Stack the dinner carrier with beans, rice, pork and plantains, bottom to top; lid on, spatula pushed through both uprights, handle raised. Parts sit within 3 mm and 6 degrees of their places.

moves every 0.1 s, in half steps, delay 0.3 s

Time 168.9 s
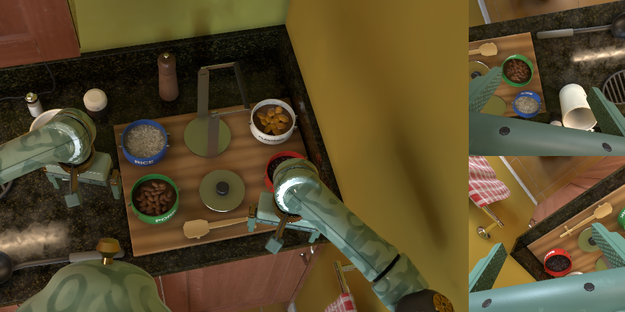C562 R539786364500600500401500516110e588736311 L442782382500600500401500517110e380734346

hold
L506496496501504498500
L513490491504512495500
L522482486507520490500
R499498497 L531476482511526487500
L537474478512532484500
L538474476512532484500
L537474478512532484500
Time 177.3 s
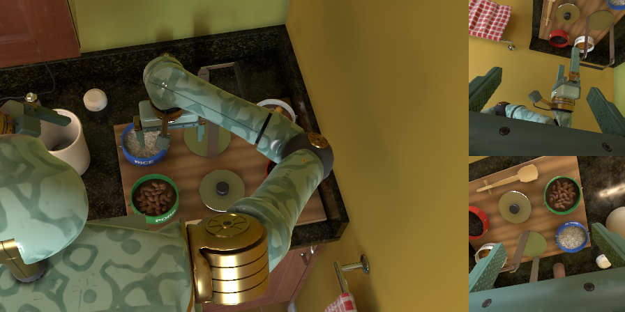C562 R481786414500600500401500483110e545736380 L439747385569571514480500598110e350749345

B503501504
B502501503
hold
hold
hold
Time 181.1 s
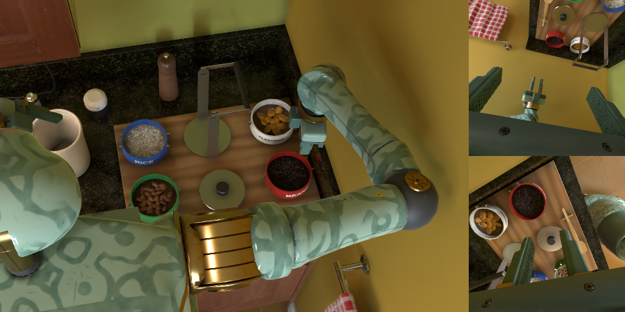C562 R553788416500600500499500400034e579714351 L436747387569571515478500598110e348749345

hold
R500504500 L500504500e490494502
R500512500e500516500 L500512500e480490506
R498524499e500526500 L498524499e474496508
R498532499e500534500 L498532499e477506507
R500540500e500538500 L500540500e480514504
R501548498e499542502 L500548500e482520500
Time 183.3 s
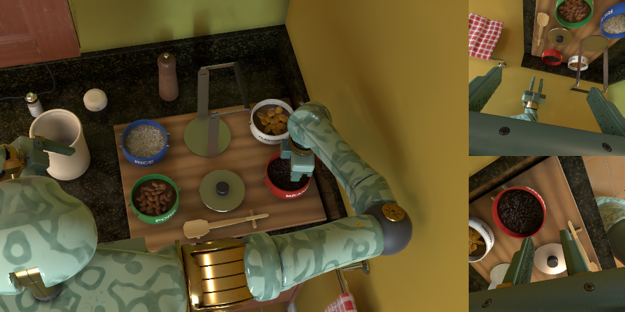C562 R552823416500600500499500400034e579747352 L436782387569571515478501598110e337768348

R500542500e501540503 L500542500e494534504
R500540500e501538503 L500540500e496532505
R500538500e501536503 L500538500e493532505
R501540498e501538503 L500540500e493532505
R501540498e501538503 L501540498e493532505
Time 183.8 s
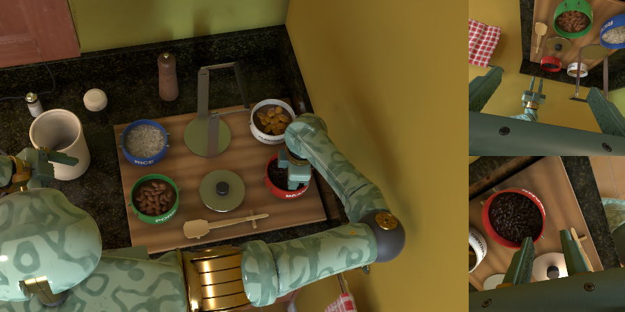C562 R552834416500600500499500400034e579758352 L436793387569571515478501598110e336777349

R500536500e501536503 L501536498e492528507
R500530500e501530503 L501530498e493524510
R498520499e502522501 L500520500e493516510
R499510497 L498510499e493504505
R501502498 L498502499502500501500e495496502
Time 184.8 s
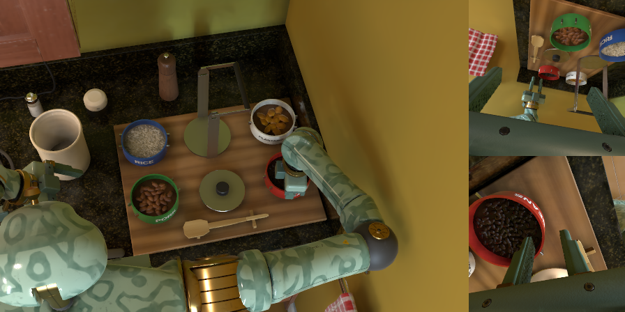C562 R552847416500600500499500400034e580770353 L436806387569571516478500598110e333787352

R507516508
R509530509501498498500
R506544505
R504546502
R500538500500500500500
R500522500
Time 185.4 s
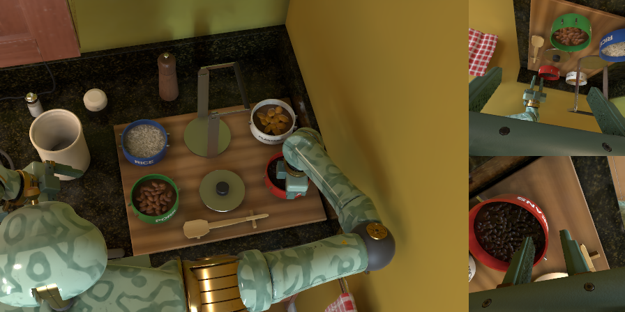C562 R554850417500600500500500400034e579773353 L436806387569571516478500598110e333787352

hold
hold
R501500498500500500466
hold
hold
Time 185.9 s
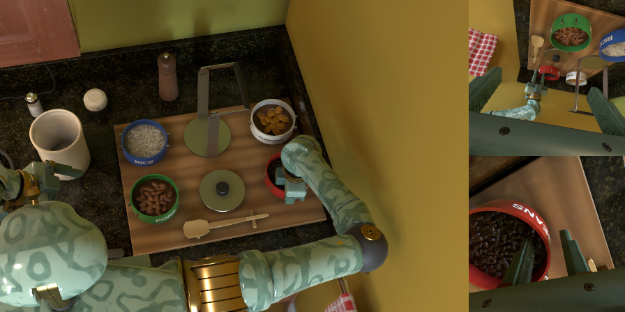C562 R554859418500600500500500400034e578778354 L436806387569571516478500598110e333787352

hold
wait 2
R498484499
R497466501500502500500
R493440505500510500500
R487422509502518501500
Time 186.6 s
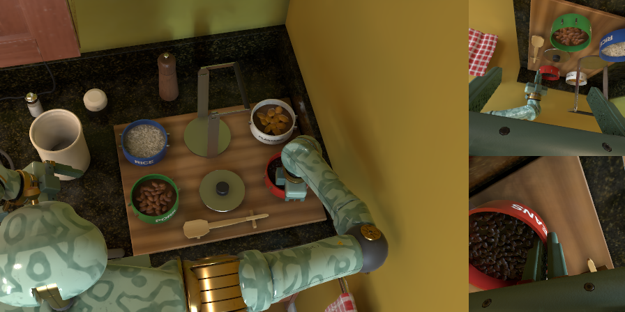C562 R554859418500600500500500400004e578778354 L436806387569571516478500598110e333787352

R481422513502528501500
R474434517502534501500
R473444518500536500500
R473446518500538500500
R473446518502538501500
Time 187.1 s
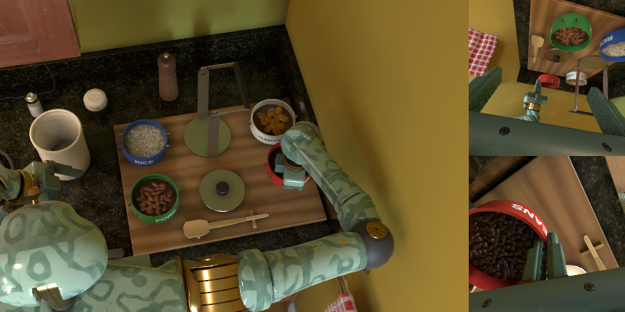C562 R552844419500600500487500401004e579772355 L436806387569571516478500598110e333787352

R473446518503538499500
R474448517503536499500
R474448517502536501500
R473448518502538501500
R475448519500538500500
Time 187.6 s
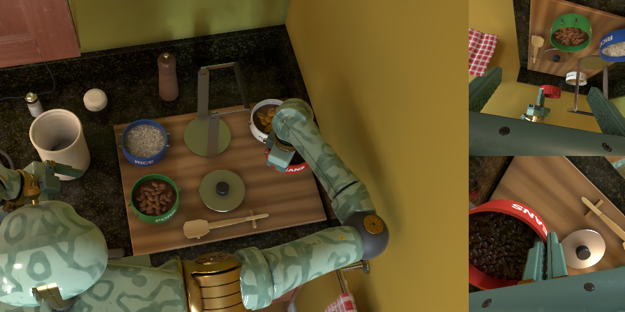C562 R545830424500600500454500411004e577773360 L436806387569571516478500598110e333787352

R473446518500538500500
R473446518500538500500
R474446517503536499500
R476446517503536499500
R473448518502538501500
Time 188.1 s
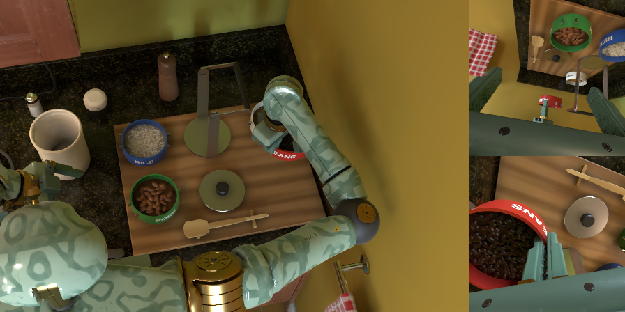C562 R538817429500600499426499432004e573772367 L436806387569571516478500598110e333787352

R470450521500538500500
R464452525501536498500
R459454529501536498500
R452458535503536499500
R443462541502536501500
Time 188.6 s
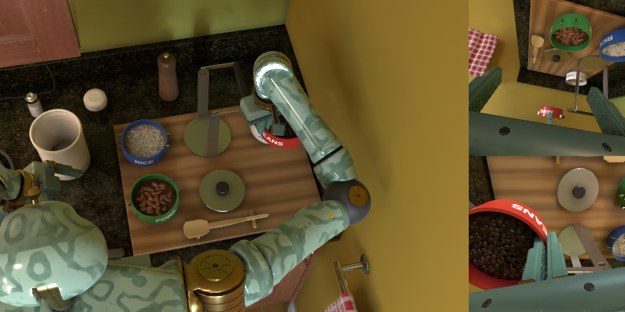C562 R531803434500600499408500461004e568768375 L436806387569571516478500598110e333787352

R428472550502534501500
R417482558501530498500
R412490564501526498500
R409494565503524499500e400498556
R409498565503522499500e393498548
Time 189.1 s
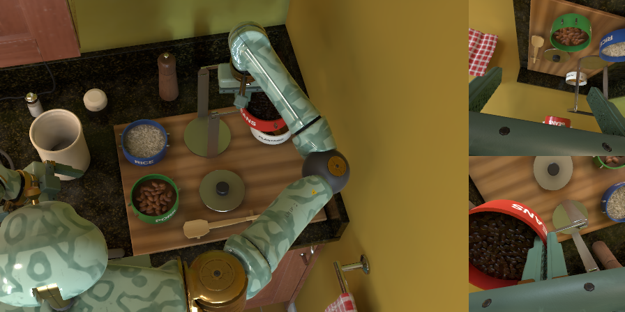C562 R517794445499600499400499493004e556761388 L436806387569571516478500598110e333787352

R413502562503522499500
R426506553503518499500
R443514539503514499500
R467520522
R487524509500504500500
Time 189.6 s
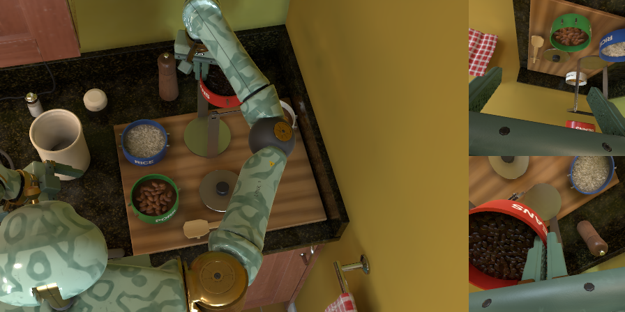C562 R494793462500600499401500516004e529758403 L436806387569571516478500598110e333787352

R499516502500502500500
hold
hold
hold
R503500488
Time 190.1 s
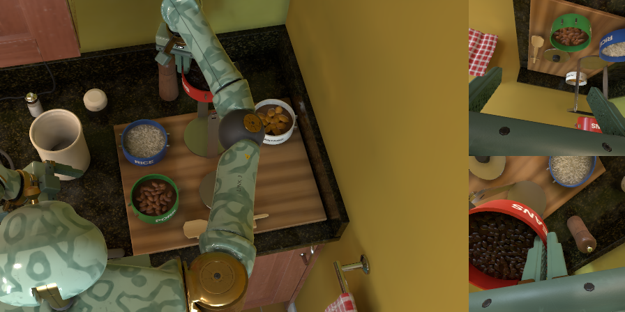C562 R486798468500600500403500523004e518759405 L436806387569571516478500598110e333787352

R508504479499502497500
R508508484
R503510493
R499516497
R498524499
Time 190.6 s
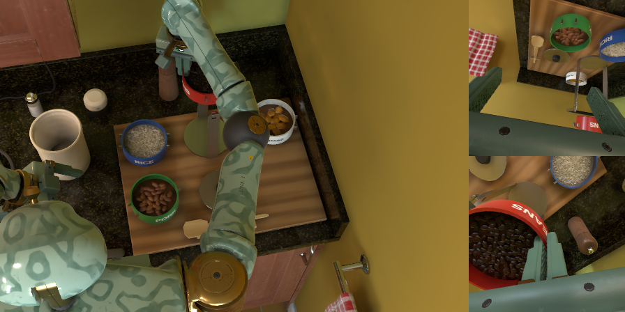C562 R486798466500600500403500524004e521760405 L436806387569571516478500598110e333787352

R500540500
R501554498
R501572498
R501584498
R501592498
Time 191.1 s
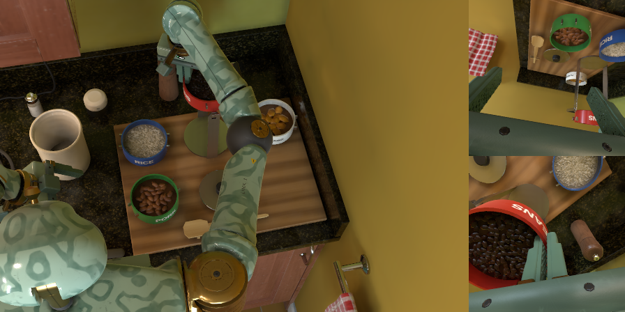C562 R486805466500600500403500524004e522764404 L436806387569571516478500598110e333787352

R501594498
R501592498
R501592498
R501592498
R501586498
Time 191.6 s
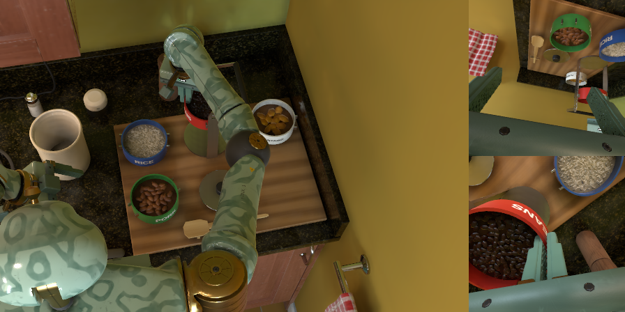C562 R487828466500600500403500524004e521776402 L436806387569571516478500598110e333787352

R503570499
R501550498
R500534500
R501524498
R500510496501494498500
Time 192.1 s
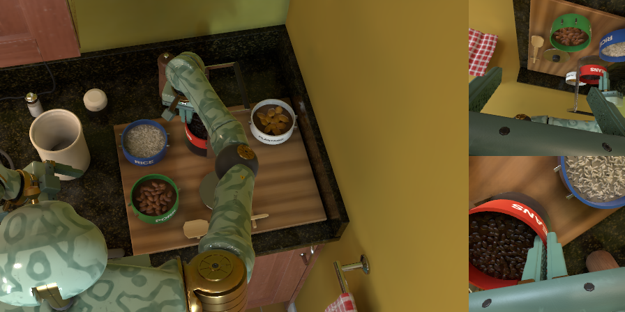C562 R487851466500600500403500524004e516786400 L436806387569571516478500598110e333787352

R499500493501486498500
R499496488500478500500
R501496485498470499500
R500498482498466499500
R500498482501466498500
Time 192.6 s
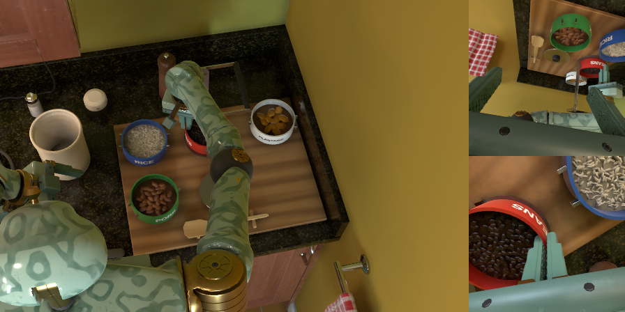C562 R487857465501600500402500519004e514788399 L436806387569571516478500598110e333787352

R502498481501466498500
R502496481498466499500
R504498482498466499500
R504498482500466500500
R506498483500466500500
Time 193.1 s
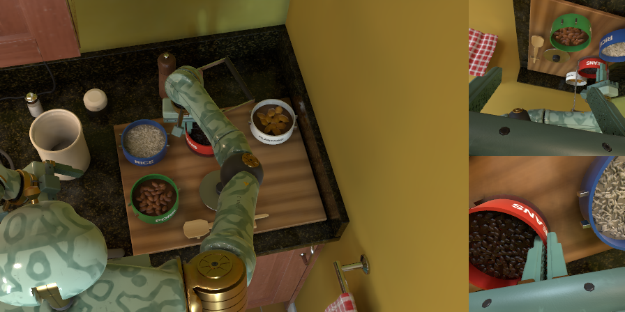C562 R487857461501600501400501491004e520790398 L436806387569571516478500598110e333787352

R508496484501466498500
R508498484501466498500
R509498486500466500500
R509498486498466499500
R511496485499466497500
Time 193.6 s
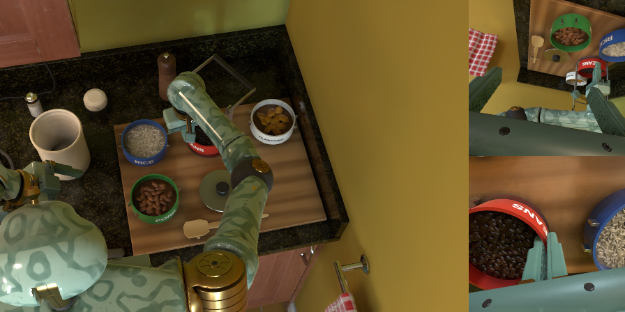C562 R488857456500600500408500461004e526792396 L436806387569571516478500598110e333787352

R510498485501466498500
R511498487500466500500
R512496488500468500500
R512496488500468500500
R514498489501466498500
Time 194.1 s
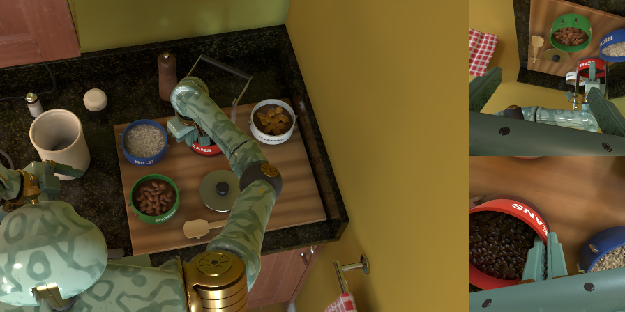C562 R490857453501600500424500435004e530793393 L436806387569571516478500598110e333787352

R514498489501466498500
R515498492501468498500
R514496493500468500500
R516496494500466500500
R516498494502466501500
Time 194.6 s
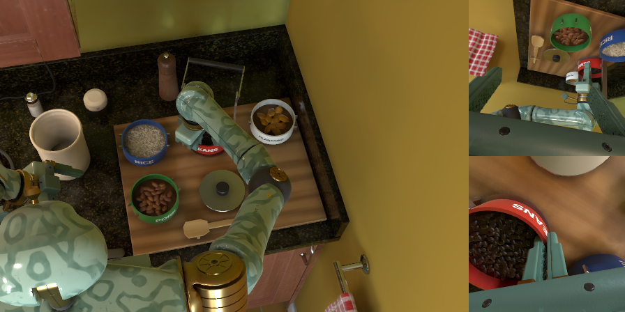C562 R494857450501600500448500415004e535793391 L436806387569571516478500598110e333787352

R516498494503466499500
R516498494501468498500
R517496497500468500500
R516496499500468500500
R516496499500468500500
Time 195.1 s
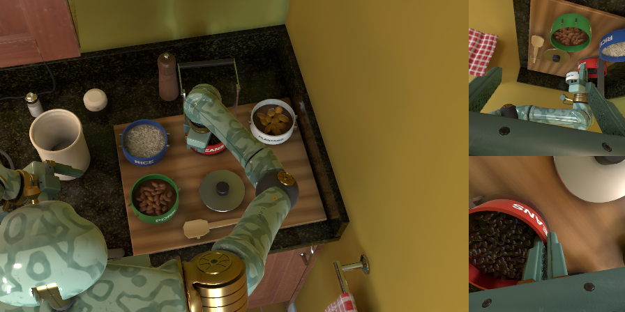C562 R498857448500600500476500403004e539794389 L436806387569571516478500598110e333787352

R512498499503472499500
R505498498503488499500
R498500499500504500521
hold
R498500499500504500500
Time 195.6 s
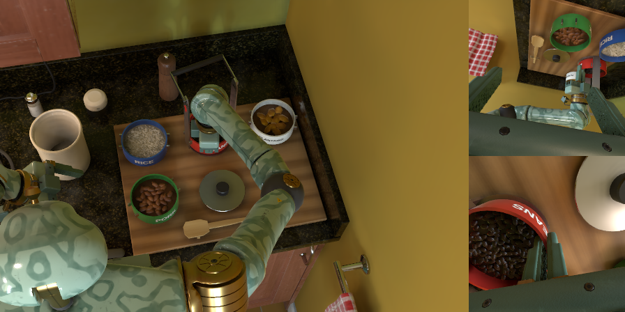C562 R502857448500600500504500400004e541793388 L436806387569571516478500598110e333787352

hold
hold
hold
R499486497
R500472496500500500510
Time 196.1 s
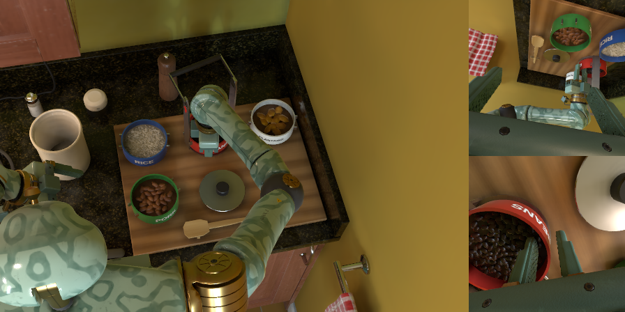C562 R502857448501600500502500400025e541793388 L436806387569571516478500598110e333787352

R503458479
R505456458500502500500
R498470430500508500500
R482488416500512500500
R448496442499516502500
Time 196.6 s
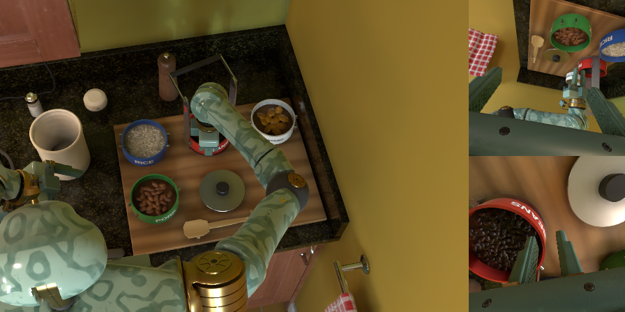C562 R502851445501600500502500400025e544791388 L436806387569571516478500598110e333787352

R414500481497518501500
R396500508498518499500
R395498516500518500500
R397496517500520500500
R398496518502520501500
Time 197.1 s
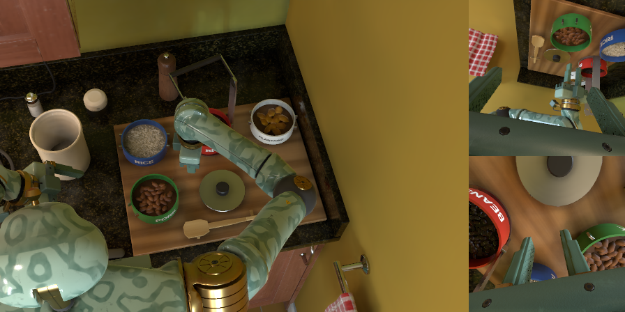C562 R489848433500600500489500401035e547791386 L436806387569571516478500598110e333787352

R401496517502518501500
R410496517501516503500
R435498511502510501500
R460498505502506501500
R483498503
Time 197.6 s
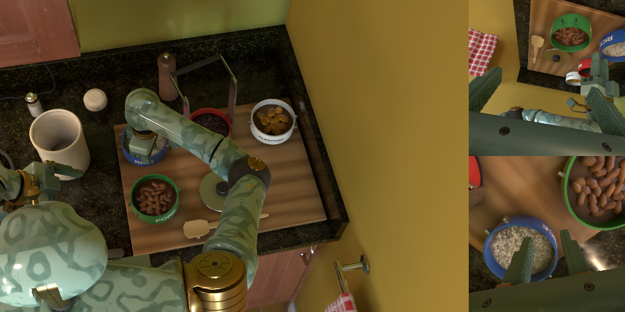C562 R462848438500600500472500404035e524792396 L436806387569571516478500598110e333787352

R495498502
hold
hold
hold
hold
R503500499
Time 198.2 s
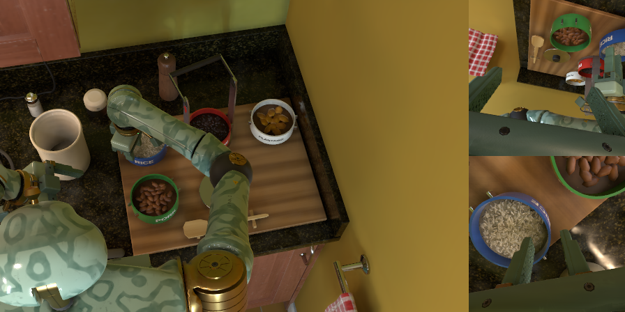C562 R454847440500600501468501405035e514791398 L436806387569571516478500598110e333787352

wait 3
R501510498
R504522497
R503536495498498499500
R503542495498496499500
R502538496
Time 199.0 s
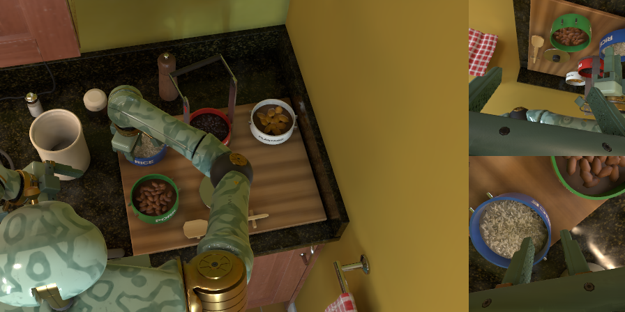C562 R455848440500600501468501405035e514791398 L436806387569571516478500598110e333787352

R502530496500498500500
R501514498
R503504499
hold
R501500498500500500465
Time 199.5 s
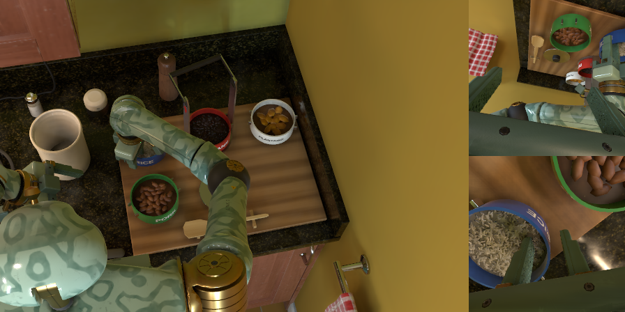C562 R455858439500600500470500405035e513796396 L436806387569571516478500598110e333787352

hold
hold
R500498500
hold
hold
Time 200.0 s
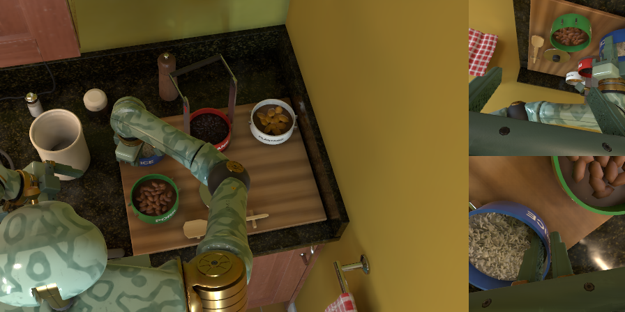C562 R456859439500600500470500405004e513796396 L436806387569571516478500598110e333787352

R500484500
R500466500502498501500
R504438497502496501500
R506414492502494501500
R514400485500488500500
R519394478500482500500
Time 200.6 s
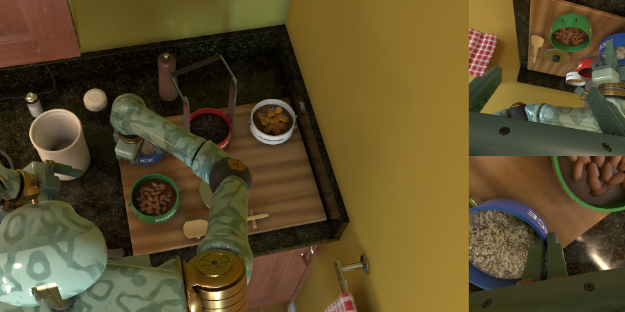C562 R456854439500600500471500404004e514795396 L436806387569571516478500598110e333787352

R524392474501480498500
R525390472501480498500
R525392472500480500500
R524392474500480500500
R529392476500480500500
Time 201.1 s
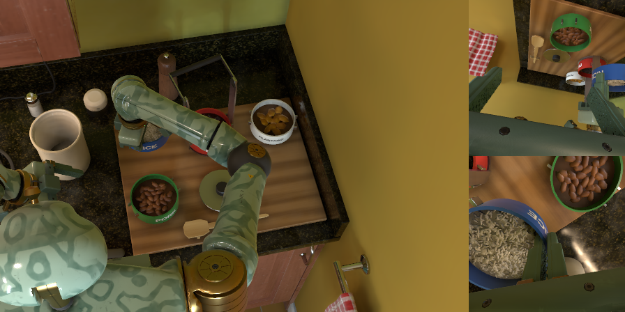C562 R460828434500600500483500401004e523783400 L436806387569571516478500598110e333787352

R537394482501480498500
R555406500501480498500e539444492
R571426518500482500500
R586454539500486500500
R592474553500490500500
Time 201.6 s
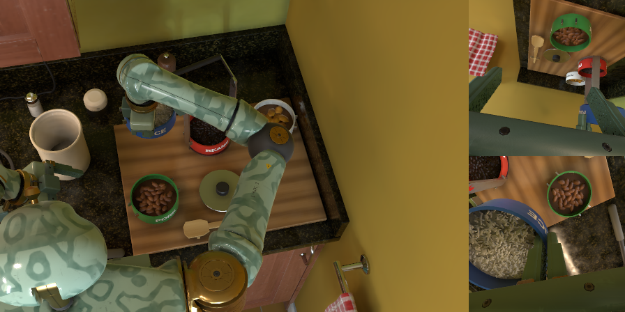C562 R468801428500600500501500400004e533764401 L436806387569571516478500598110e333787352

R593490560501492498500
R591496561503492499500
R576504550503494499500e525506485
R559512539503496499500
R533520523
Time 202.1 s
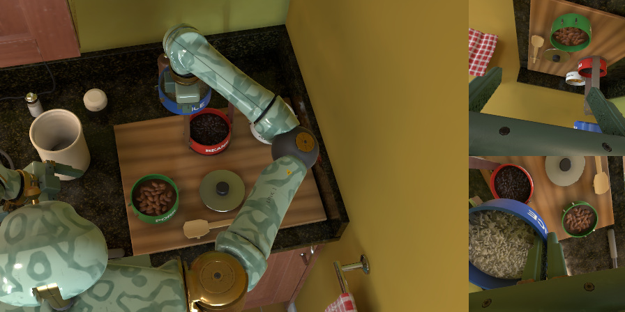C562 R491792440499600499513499401004e543759397 L436806387569571516478500598110e333787352

R514524509
R504514502
hold
hold
hold
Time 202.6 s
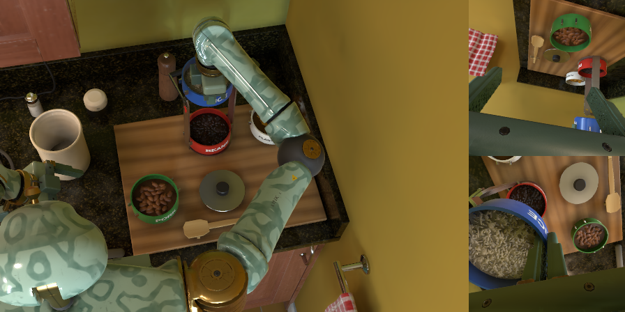C562 R502797448500600499515499401004e547763395 L436806387569571516478500598110e333787352

hold
hold
R496496498
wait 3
R510500503502498501500
R517502506502494501500
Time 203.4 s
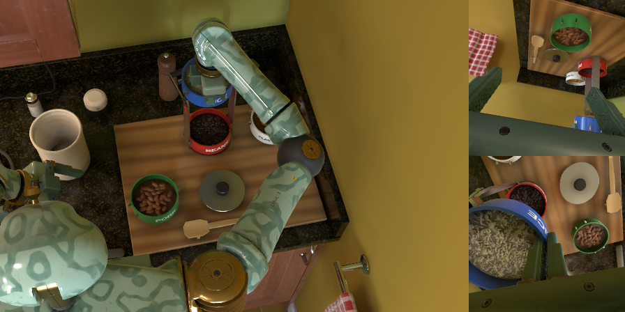C562 R502797448500600499515499401004e547763395 L436806387569571516478500598110e333787352

R513506506
R505510503
R500518500
R499524497
R499540497
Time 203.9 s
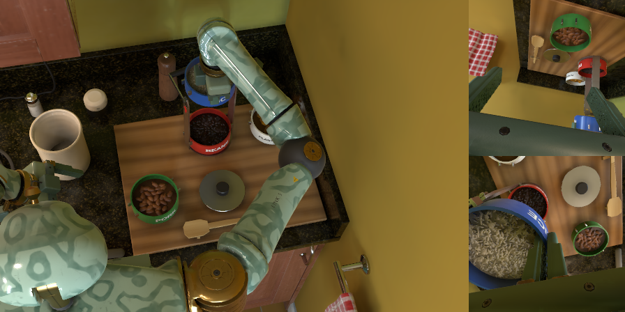C562 R504798449499600500518500402004e547764394 L436806387569571516478500598110e333787352

R500554500
R500574500
R500586500
R498592499
R499594497
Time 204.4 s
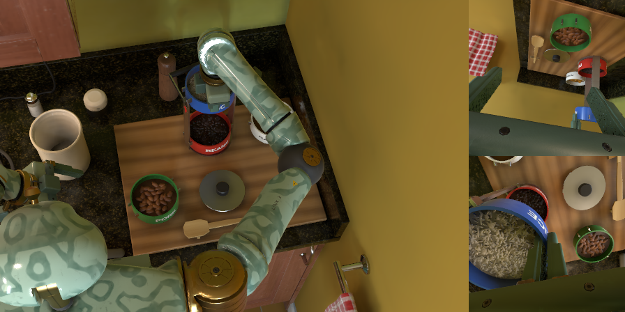C562 R504808449500600500518500402004e548770393 L436806387569571516478500598110e333787352

R501592498
R500588500
R500570500
R501550498
R499532497
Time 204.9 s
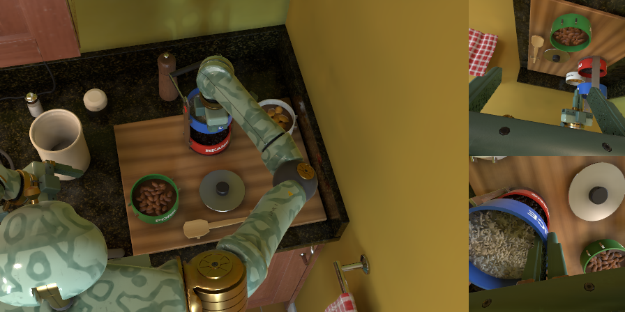C562 R504833449500600499518500402004e546784390 L436806387569571516478500598110e333787352

R498524499500500500520
R500512500
hold
hold
hold
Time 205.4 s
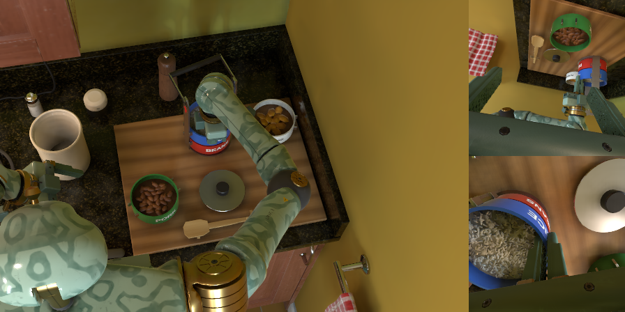C562 R504846449500600499518500402012e544790389 L436806387569571516478500598110e333787352

hold
R500482500
R498468495500500500510
R490462471
R477468440500498500500e531496482
R467486416
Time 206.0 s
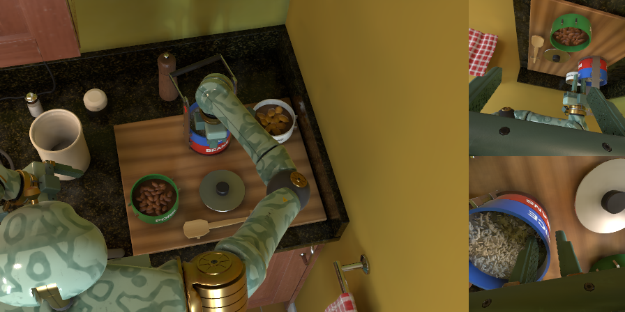C562 R504846449500600500518500402024e544790389 L436806387569571516478500598110e333787352

R460506399500496500500
R451516394
R443518397498496499500
R433520404498496499500
R427520407498494499500
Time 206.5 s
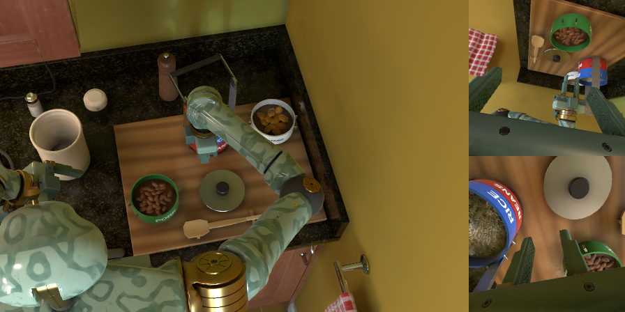C562 R497840433500600501519501402034e551789384 L436806387569571516478500598110e333787352

R426520414
R430518420500496500500
R447512439499496502500e466526506
R467508462
R484504481
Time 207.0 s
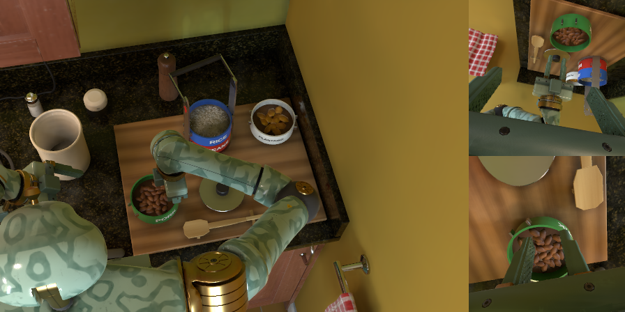C562 R480845408501600501523500403034e548794384 L436806387569571516478500598110e333787352

hold
hold
hold
hold
hold
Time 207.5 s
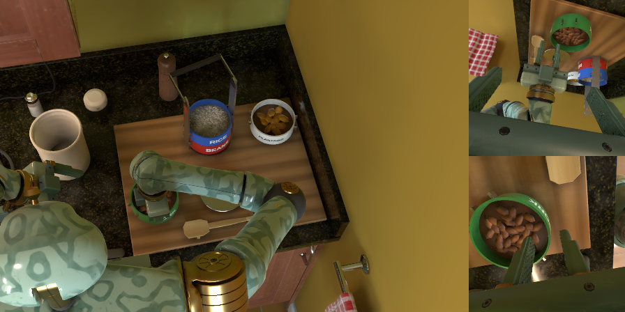C562 R472847399500600500525500403034e543797385 L436806387569571516478500598110e333787352

hold
R502500501
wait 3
R501510498501498498500
R501522498
R502536496
R502544496
